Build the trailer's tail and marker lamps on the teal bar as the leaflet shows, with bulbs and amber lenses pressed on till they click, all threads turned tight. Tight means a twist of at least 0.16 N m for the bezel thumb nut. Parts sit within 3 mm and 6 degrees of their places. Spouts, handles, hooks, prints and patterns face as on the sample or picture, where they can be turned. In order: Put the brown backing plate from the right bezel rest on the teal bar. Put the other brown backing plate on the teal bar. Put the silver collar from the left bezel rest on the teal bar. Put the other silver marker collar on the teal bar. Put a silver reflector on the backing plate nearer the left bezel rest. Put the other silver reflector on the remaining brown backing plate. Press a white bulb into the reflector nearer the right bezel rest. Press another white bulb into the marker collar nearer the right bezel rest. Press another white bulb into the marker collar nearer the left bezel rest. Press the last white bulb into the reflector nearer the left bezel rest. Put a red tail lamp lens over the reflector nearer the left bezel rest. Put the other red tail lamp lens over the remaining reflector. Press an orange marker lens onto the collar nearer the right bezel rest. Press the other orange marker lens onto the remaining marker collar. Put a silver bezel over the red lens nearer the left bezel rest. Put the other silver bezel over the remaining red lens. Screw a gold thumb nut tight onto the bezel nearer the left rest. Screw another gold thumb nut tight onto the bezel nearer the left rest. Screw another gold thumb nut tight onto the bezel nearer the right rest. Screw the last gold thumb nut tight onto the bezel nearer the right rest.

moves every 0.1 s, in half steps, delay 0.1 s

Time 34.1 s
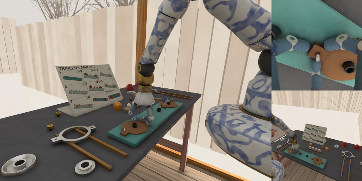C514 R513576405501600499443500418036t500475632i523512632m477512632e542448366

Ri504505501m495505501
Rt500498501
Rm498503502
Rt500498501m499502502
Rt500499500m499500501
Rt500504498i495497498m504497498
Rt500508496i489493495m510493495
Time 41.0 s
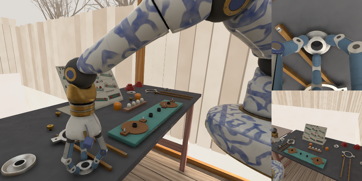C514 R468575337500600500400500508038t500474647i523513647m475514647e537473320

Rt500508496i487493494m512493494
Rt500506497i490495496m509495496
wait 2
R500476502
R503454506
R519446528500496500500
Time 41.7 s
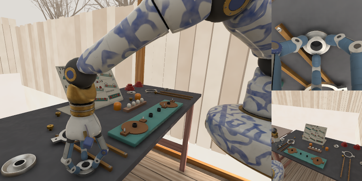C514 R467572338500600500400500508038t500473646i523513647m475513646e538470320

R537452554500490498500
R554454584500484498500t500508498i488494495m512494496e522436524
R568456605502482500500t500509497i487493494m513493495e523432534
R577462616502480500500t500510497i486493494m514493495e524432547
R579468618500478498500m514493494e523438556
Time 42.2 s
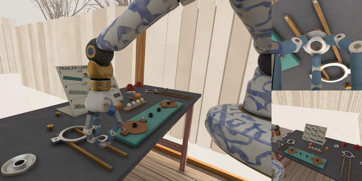C514 R480560357499600500400499497038t500474646i523513647m475513646e544452328

R579474620500476498500e518448562
R578482622502476498500e516456566
R580492623502476498500e511464569
R580500623502476498500e507474573
R580508623502476500500e504482577
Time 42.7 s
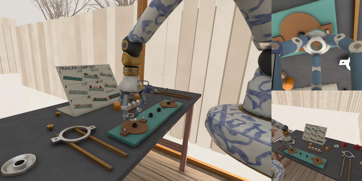C514 R501555388500600500403499475038t500474646i523513647m475513647e548441346

R579512620502478500500e502490581
R575514614500482498500e502498581
R566520603500484498500e500506576
R547530571502488500500e494514558
R527536537502492500500
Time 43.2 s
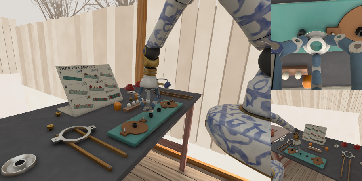C514 R520560417499600499409499459038t500474646i523513647m475513647e548441367

R509524513
R502508504
Rt500508497i488494495m512494495
Rt500506497i490495496m510495496
hold
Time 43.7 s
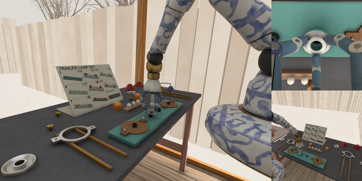C514 R523564420499600500410499456038t500474646i523513647m475513647e547443369

Rt500506498
hold
R500500498
hold
hold
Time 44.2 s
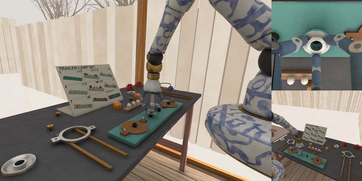C514 R523564420499600500410500457038t500473646i523513647m475513647e547443369

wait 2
R500500500
R500504500
R500508500
R500508500
R500508498
R500510498
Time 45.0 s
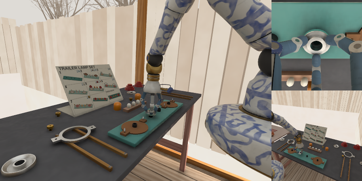C514 R522566420499600500410500456038t500473646i523513647m475513647e546443369

R500510500
R500510502
R500510500
R500510500
R502508500
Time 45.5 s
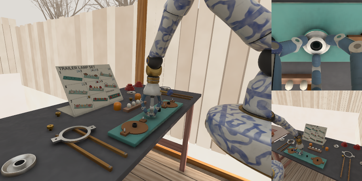C514 R522569420499600500410500457038t500473646i523513647m475513647e545445370

R502506500t500508497i488494495m512494495
Rt500509496i487493494m513494494
Rt500510496i486493494m514493494
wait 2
Rt500508497i488494495m512494495
Rt500503498i494498497m506497497
Rt500497500i502502499m499501499
Rt500494501i504504500m497503500
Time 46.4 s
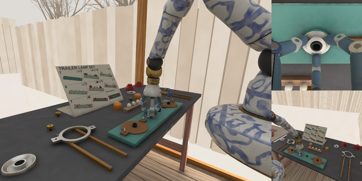C514 R523570420499600500410500456039t500473646i524513646m475513646e545445371

R500500500t500494501i505504501m496503501
Rt500497501m497502501
Ri502501500
hold
hold
R500480500t500495500i504502500m495503500
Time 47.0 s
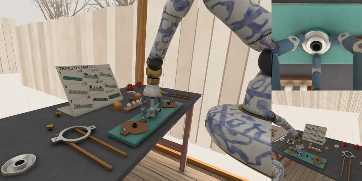C514 R523570420499600500410500456049t500468647i528517646m472516647e545445371

R502460502t500490500i508505500m492505500
R511448513
R525448529
R547456555498502500500i502501500e524480520
R565466577m499501500
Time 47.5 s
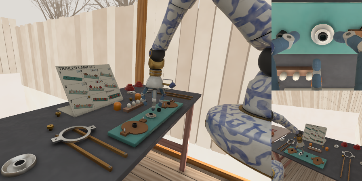C514 R528558426499600500410499457067t500458647i536521646m464521647e551439371

R575474592500502500500
R581482596500504498500
R585494599e516514566
R583506599500502498500e511524571
R579516594e513528574
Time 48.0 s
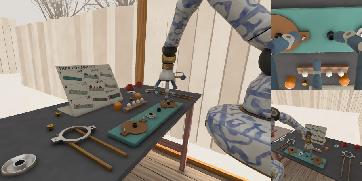C514 R549555451500600499409499459068t500458647i536521646m464521647e556441388

R574522586502504500500e515532572
R556522564
R536516542
R518508520
R507502507
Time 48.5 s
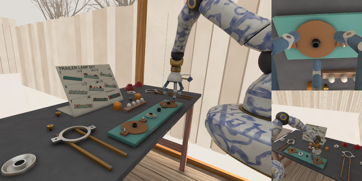C514 R562559466500600499408499460068t500458647i536521646m464521647e559447402

hold
hold
B501498500
B504493500
B509485500
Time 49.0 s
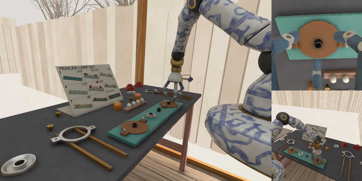C514 R562559467500600500408500461068t500458647i536521646m464521647e559447403

B514477500
B518470500
B521463500
B525456500
B529451501
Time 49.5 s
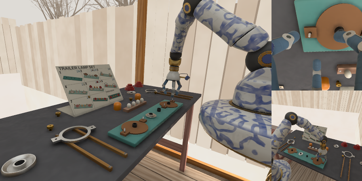C514 R563559486500600500408500461068t500458647i536521646m464521647e561447422

B532446501
B533443500
B535440500
B536439500
B536438501
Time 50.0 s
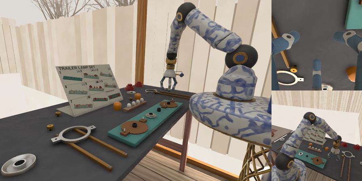C514 R565559522500600500408500460068t500458647i536521646m464521647e562447457

B536439500
B535440500
B534443500
B531446501
B528451501
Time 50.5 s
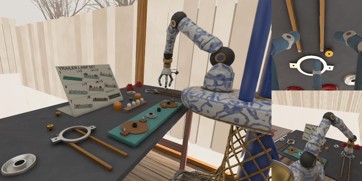C514 R567559557500600500408500460068t500458647i536521646m464521647e564447493

B525457500
B522463500
B518470500
B513477500
B509485500
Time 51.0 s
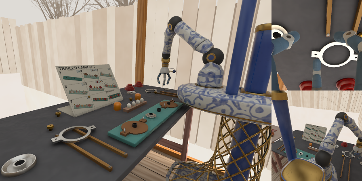C514 R568560579500600500408500460068t500458647i536521646m464521647e565447514

B504493500
hold
hold
hold
hold
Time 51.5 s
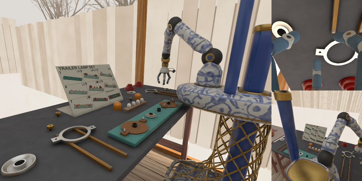C514 R568559580500600500408500460068t500458647i536521646m464521647e565447516

R514496517
R530494539500498500500
R550502565500496500500
R560512580500494500500
R553520570e523542556
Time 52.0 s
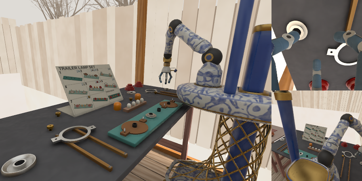C514 R577560592500600500409500458068t500458647i536521646m464521647e570451526

R539520548500498500500
R520512524
hold
hold
hold
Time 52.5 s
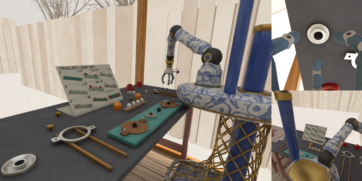C514 R582563599500600499410499457068t500458647i536521646m464521647e572456531

R496520500
R494542497502500498500
R494556497
R496554498
R498544500
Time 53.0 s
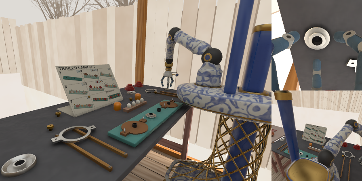C514 R581573599501600500410501457068t500458647i536521646m464521647e571461534

R498532500
R500516498
hold
Rt500506499i496497500m505497500
R500504500t500512500i491494501m510494500
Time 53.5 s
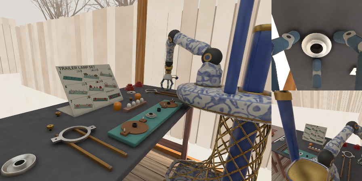C514 R581577599500600500410500457066t500459647i535521646m464521647e571463535

Rt500512500i490494500m510494500
Rt500510500i490494500m510494500
Rt500501500i494496500m501500500
Rt500503498i497499499m504496498
Rt500507497i493496497m509494496
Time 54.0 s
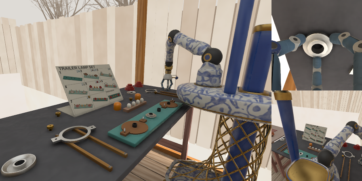C514 R581577598500600500410500457050t500469647i529517647m471517647e571464535

Rt500510497i491495497m512492496
hold
Rm510492497
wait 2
R500480500
R499460494e496476481
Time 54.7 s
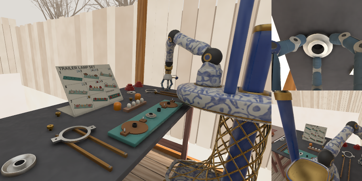C514 R581576599500600500410500457048t500470646i529517646m472517646e571463535

R491454473e489462467
R479460446e482452454
R466466414e478440436
R457470389e478434421
R450474374e481436412
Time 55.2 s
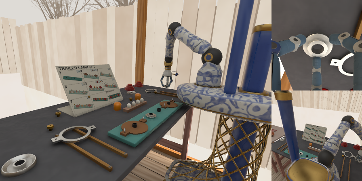C514 R574566582500600501410501457048t500470646i528517646m472516646e567449520

R450474372e485440408
R450476372m511491496e491446407
R450478372e497450407
R449480370498498500500e501456406
R449482370e505462406
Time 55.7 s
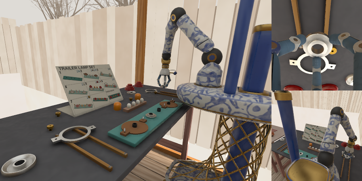C514 R561560548500600501410501457047t500470646i528517646m472516646e566434496

R451486370e509468408
R451488370e513474413
R450490372e516480415
R449494370e516486419
R449498370e516490421
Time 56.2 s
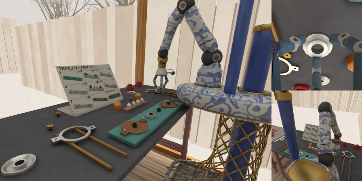C514 R548557514501600501410501456047t500470646i528517646m472516646e569428472

R451500370e513496425
R455502369e513500427
R461506368e515502427
R469508366e519506430
R477508363e523508430
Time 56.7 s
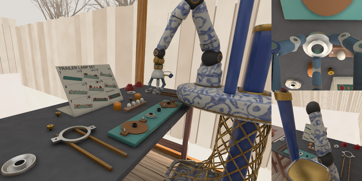C514 R537558480501600502410502456047t500470646i528517646m472516646e573429452

R488506362e527508430
R495506363
R505510372
R509516386
R510526423
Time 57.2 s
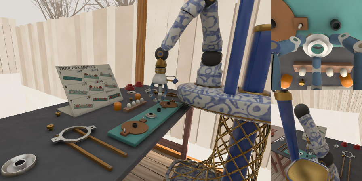C514 R536561446501600502410502456047t500470646i528517646m472516646e581431434

R506534460
R501524488i493496498
R500508498
R500498500500500502500
hold
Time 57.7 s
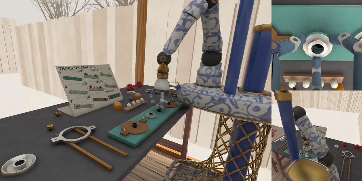C514 R537566441500600501410501456047t500470646i528517646m472516646e579434431

hold
R500500500
R498500500
R496500498
R494500497m512491495
R496502498
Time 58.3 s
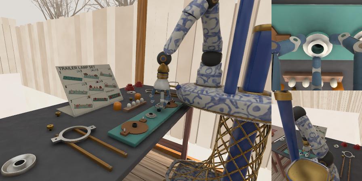C514 R536566440500600501410501456047t500470646i528517646m472516646e579434431

R498506498
R500508500m511491496
R500510500
R500510500
R500510500
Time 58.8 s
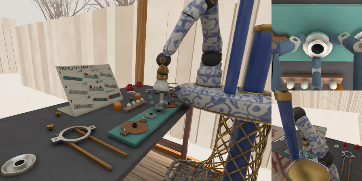C514 R536568440500600501410501456047t500470647i528517646m472516646e577436430

R500508500
R500508500
R500510500t499509497i494497499e495508491
R500510502
R500510500
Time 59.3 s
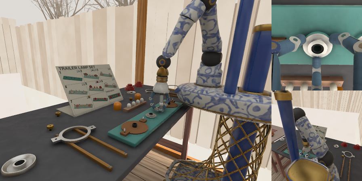C514 R536571440500600501410501456048t500470646i529517646m472516646e575438429

hold
R500498500
hold
hold
hold
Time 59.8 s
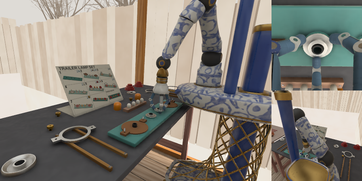C514 R536571440500600501410501456048t500470646i529517647m472516646e575438429

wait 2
Rt499508497i494497498m510492496
Rt500503499i498499499m504497499
Rt500499500i501500500m499500500
Rt500499500i501501500m499500500
Rt500498500i502501500m499501500
Rt500498500i502501500m498501500
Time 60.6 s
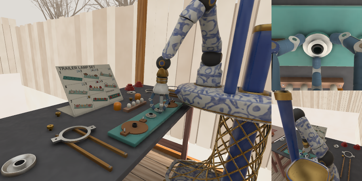C514 R536571440500600501410501456053t500467647i531518646m470517647e575438429

Rt500495500i504502500m496502500
Rt500494500i504502500m496502500
Rt500495500i502501500
hold
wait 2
R500480502t500496500i504502500m496502500
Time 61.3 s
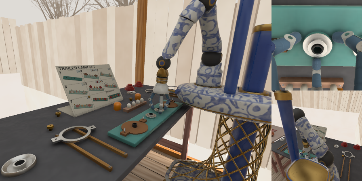C514 R536571440500600501410501456062t500461647i534520647m466519647e575438429

R500458504t500490500i509505500m492505500
R497446514t500486500i512507500m488507500
R489446531
R476456564
R464468595
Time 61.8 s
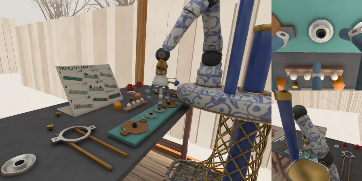C514 R533559447500600501410500456090t500447647i546526647m454526647e581431435

R456476616m499501500e464498543
R452478624
R451482626
R451484628
R453490628
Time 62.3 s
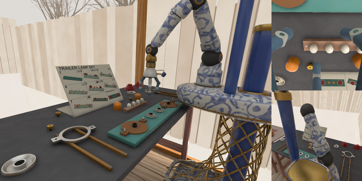C514 R521554479500600501410501456091t500446647i546527647m454527647e569432449

R453494628e443528553
R453500628e440536554
R453506626e440540560
R453512626e441546569
R453516626e444554575
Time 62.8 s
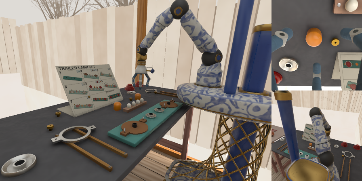C514 R509554513501600501410501456091t500446647i546527647m454527647e553442465

R451522626500500502500e448560579
R452524624e454568584
R454526618e461570585
R457528608e470572581
R467522585e481558566
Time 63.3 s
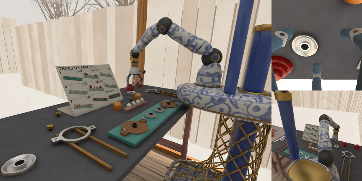C514 R497560545501600500410501456091t500446647i546527647m454527647e541460488

R476516558e490544545
R487506527
R495502508
hold
hold
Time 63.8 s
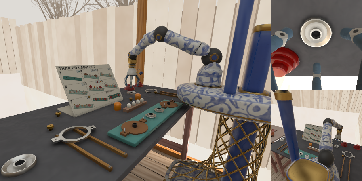C514 R495563553500600500410500456091t500446647i546527647m454527647e540466494

hold
R500520500
R500542502498500500500
R502556504
R502554504
